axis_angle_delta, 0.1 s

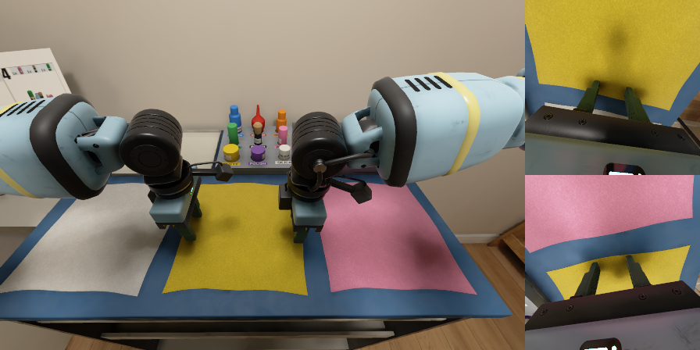R 442 -74 15, 1 0 -100, -100 1 -1, 48. L 445 146 17, 0 -1 -100, -100 0 0, 45. Base. Head 0 45. Camera 218 0 389, 71 0 -71, 0 -100 0

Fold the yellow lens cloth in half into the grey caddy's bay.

right position: 0.0 0.0 -0.3
left position: 0.0 0.0 -0.3
base: 0.0 0.0 0.0
